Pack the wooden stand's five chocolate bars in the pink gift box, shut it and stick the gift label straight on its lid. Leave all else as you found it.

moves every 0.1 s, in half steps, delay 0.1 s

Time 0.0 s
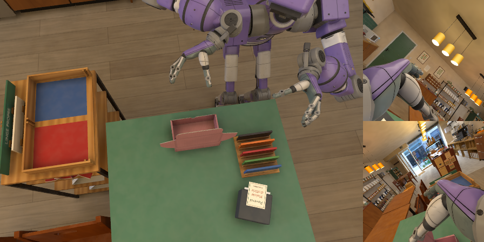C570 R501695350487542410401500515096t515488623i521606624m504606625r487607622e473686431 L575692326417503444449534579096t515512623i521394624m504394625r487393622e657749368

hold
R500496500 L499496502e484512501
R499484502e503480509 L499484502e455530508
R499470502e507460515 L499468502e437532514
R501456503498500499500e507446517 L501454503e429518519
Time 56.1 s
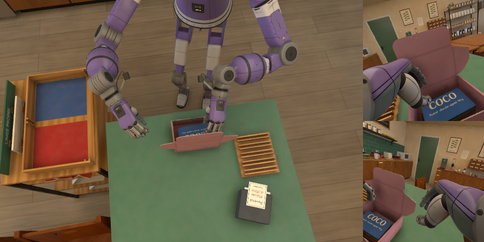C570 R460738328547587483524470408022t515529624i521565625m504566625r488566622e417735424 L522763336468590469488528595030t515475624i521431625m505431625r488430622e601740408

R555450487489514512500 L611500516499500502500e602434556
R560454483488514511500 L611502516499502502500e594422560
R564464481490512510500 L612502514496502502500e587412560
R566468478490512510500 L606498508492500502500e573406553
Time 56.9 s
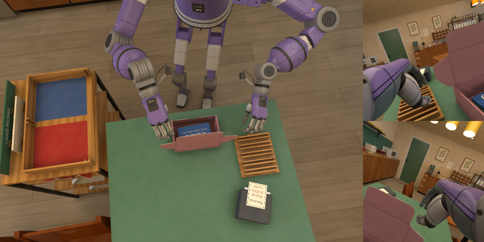C570 R484724319528589465514460409022t515529624i521565625m504566625r488566622e430732412 L556760333469584455489544589030t515475624i521431625m505431625r488430622e626718424

R566490489495506507500e540488474 L480478423461498493500
R560502498498504503500e525486481 L479478425461498493500
R549508503e518492488 L479480435465498495500
R538508505 L484484445472498495500
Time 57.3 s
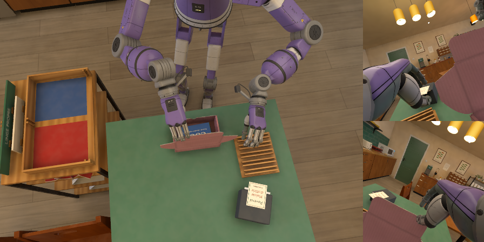C570 R497723317523589461511458410022t515529624i521565625m504566625r488566622e438729406 L553755316473570434491566574030t515475624i521430625m505431625r488430622e618732421

R522504503 L491492467482498497500
L496496488
hold
hold
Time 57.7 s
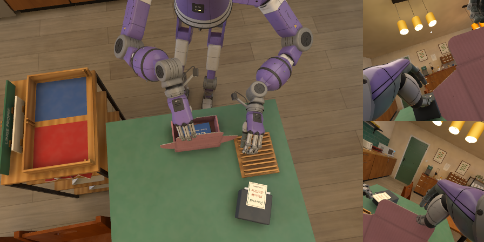C570 R501724318523589461511458410022t515529624i521565625m504566625r488566622e441729405 L551753310475563427491574567030t515475624i521430625m505431625r488430622e611739419

R499518497t500502500i500497500m500497500r500497500
R500534493t500504500i500495500m500495500r500495500
R501544491i500495500m500495500r500495500
R500538493t500504500i500495500m500495500r500495500
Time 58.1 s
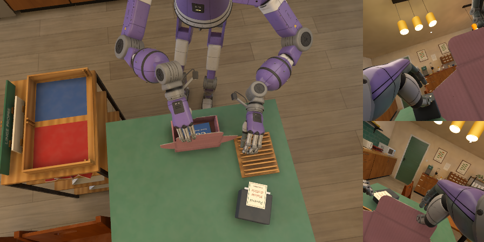C570 R501730317523589461511458410014t515532624i521561625m504562626r488562622e441732407 L551753310475563427491574567030t515475624i521430625m505431625r488430622e611739419

R501524496t500503500i500495500m500495500r500495500
Rt500503500i500495500m500495500r500495500
R500500500t500503501i500494500m500494500r500495500
Rt500503501i500494500m500494500r500495500
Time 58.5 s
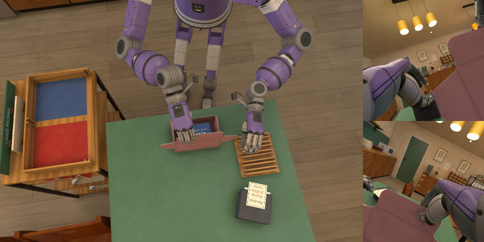C570 R501733316523589461511458410006t515535624i521556626m504556626r488556622e441733407 L551753310475563427491574567030t515475624i521430625m505431625r488430622e611739419

Rt500504500m500495500r500495500
R499500502497500501500t500503499i500498499m500499499r500495500
R496504519484502499500t500509497i499494498m500499499r500494500
R494506540471502497500t501515494i499492496m500498498
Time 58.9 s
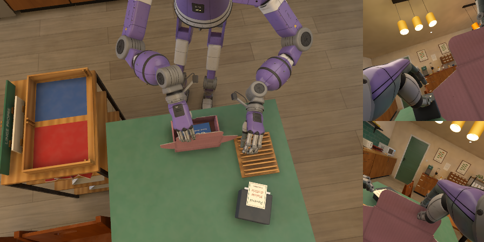C570 R501733317523588459511456411001t516536625i521553626m504552625r487551622e441733408 L551753310475563427491574567030t515475624i521430625m505431625r488430622e611739419

R493508549466500496500t501518493i499490496m500496498r501496498
R494512544465500495500r501494497
R496512534465500495500t501517494m500496498
R497516525465500495500i500490496r501495498
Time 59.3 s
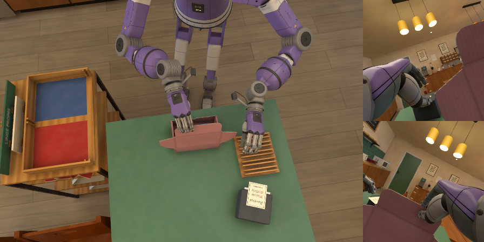C570 R500734326525573437509433426000t515538624i521552625m504551625r487549623e437747423 L551753310474563427491574567030t515475624i521430625m505431625r488430622e611739419

R499520516465500495500
R498526513465500495500i499490496
R500532510463500494500
R501538506465500495500
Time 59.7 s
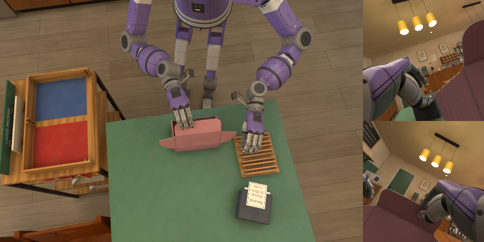C570 R499736328528553420507416446000t516539624i521551625m504551625r487550623e442758436 L551753311475563427491574567030t515475624i521430625m505431625r488430622e611739419

R500544500465502495500
R501548496465502495500
R501554491466500496500
R501554491469500496500i500492497r501494497
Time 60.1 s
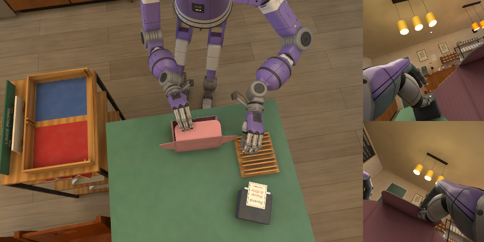C570 R499742328529533410505406467000t515538624i521550625m504551624r487550623e458765446 L551753310475563427491574567030t515475624i521430625m505431625r488430622e611739419

R502538494482502495500
R502518497495502497500
R501510498i499494497
hold
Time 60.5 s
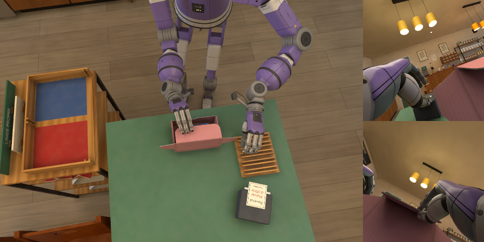C570 R499747327529521407503402479000t515537625i522550625m504552625r487551623e477765449 L551753310475563427491574567030t515475624i521430625m505431625r488430622e611739419

hold
R500498500513500499500t502514495i499495498m501497499r501494497e464506502
R499488502522500500500t501505499i500498500m500499500r500498499
R499480504526498501500t500499500i500501500m500501500r500501500
R499476504528498502500t500499500i500501500m499502500r500502500
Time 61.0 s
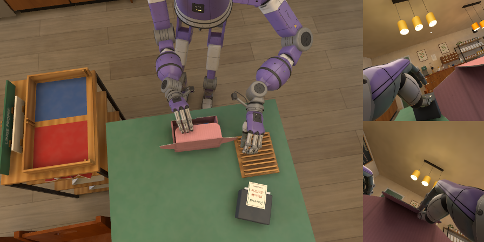C570 R499745328528527408504404473000t515537625i521550625m504551625r487551623e470766449 L551753310475563427491574567030t515475624i521430625m505431625r488430622e611739419

R499472502532500503500t500498500i500502500m500503500r500502500
R497472501539500503500t500498500i500503500m500503500r500503500
R493474500541500504500t500495500i500508500m500507500r501507500e395446430
R484478499540500506500t500491499i500515500m500512500r500515499
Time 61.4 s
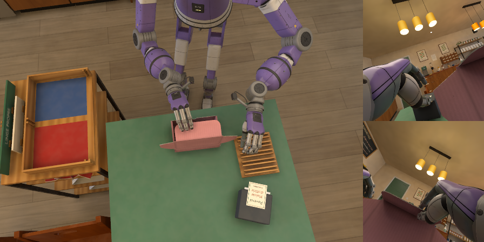C570 R499740328528551419506415448005t515534625i521553625m504555624r487554623e441759437 L551753310475563427491574567030t515475624i521430625m505431625r488430622e611739419

R459484496533500506500t500489499i500515500m500514500r501513499
R429488490522498503500t500493500m500510501
R407496484518498503500r500505500
R398498478516498501500r500503500
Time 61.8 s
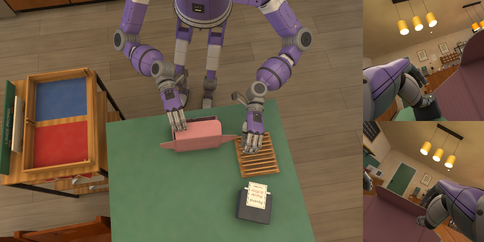C570 R488738328526567431508427432030t515524624i521569625m503569625r488568622e425748431 L551753310475563427491574567030t515475624i521430625m505431625r488430622e611739419

R405512468509496497500
R416530456506492492500
R422544444501490488500
R437548437495490487500
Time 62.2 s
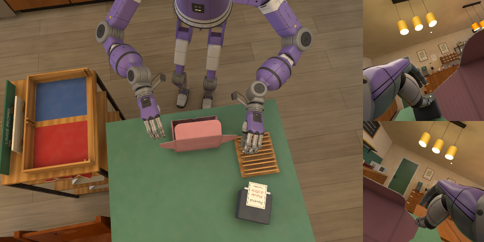C570 R469742320531571437509432428031t515523625i521569625m503570625r488570622e414738431 L551753310475563427491574567030t515475624i521430625m505431625r488430622e611739419

R468550430492490487500
R502544426492492490500
R528532434492494494500
R536524447493496495500
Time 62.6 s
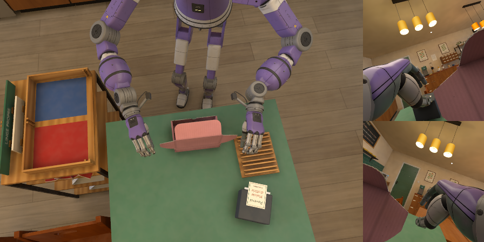C570 R464750307540565436508428431031t515523625i521569625m503570625r488570622e416732423 L551753310475563427491574567030t515475624i521430625m505431625r488430622e611739419

R528512471
hold
hold
hold
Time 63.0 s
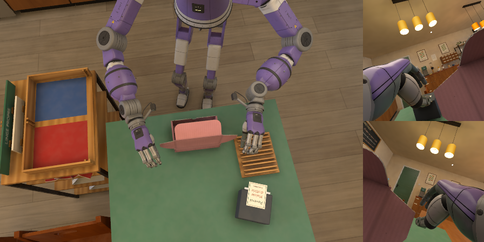C570 R469753300543563435508426434031t515523625i521569625m503570625r488570622e423731416 L551753310475563427491574567030t515475624i521430625m505431625r488430622e611739419

R507502517 L488502511498502499500e502498501
R513504534500502500500 L477502523
R508506542 L477504533500502500500
R502506540 L487506537
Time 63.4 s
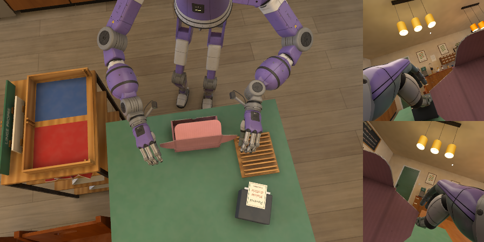C570 R470754303542563435507426433031t515523625i521569625m503570625r488570622e422735420 L548753313474563426492574566030t515475624i521430625m505431625r488430622e611739419

R499506540 L493506539
R500508542 L492508540
R506506541 L484506537t500501501
R515502537t501500500 L477502533
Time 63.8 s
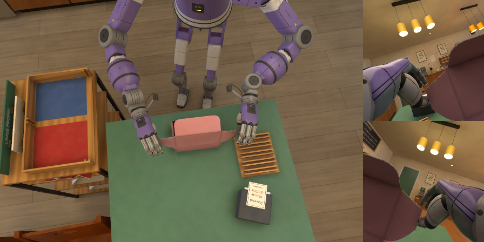C570 R470755312542563435507426433031t514524625i521569625m503570625r488570622e420741428 L546754321474563427492574566030t515475624i521430625m505431625r488430622e612741424

R525500534 L469500527
R532500532t503500499 L464500524t503501500
R532502527 L462502520e482516495
R530502523 L463502515
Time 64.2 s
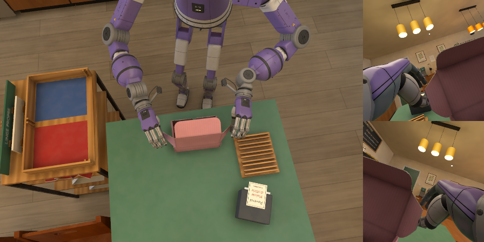C570 R475755320542563435507426433030t514524624i521569625m503570625r488570622e423749436 L540755327474563427492574567031t514476625i521430625m505431625r488430622e610744425

R521502515t502499500 L474502509t502500500
hold
Rt501499501
Rt501499501
